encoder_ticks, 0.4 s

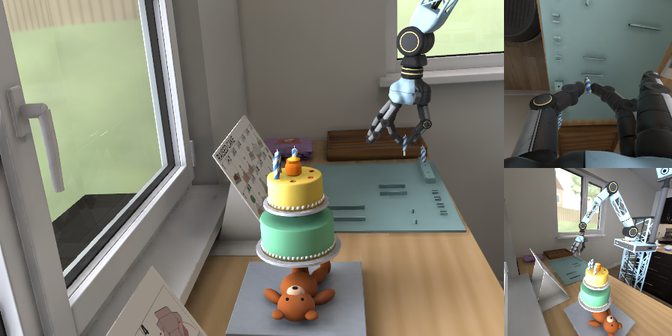R joints 10 31 3 118 2 26 -33, 648 -66 959, 9 3 -100, 91 41 10, 7, tips 0 -17 176, 30 103 173, 0 13 178, -30 97 176. Torso joints 557. Camera 235 1447 1398, 51 -81 -31, -86 -51 -9
2166,2395,2085,3392,2069,2349,1667,7,0,-17,176,30,103,173,0,13,178,-30,97,176,557

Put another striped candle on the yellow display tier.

2056,2361,2084,3384,2061,2388,1763,0,0,-11,173,30,108,170,0,2,174,-30,97,176,557
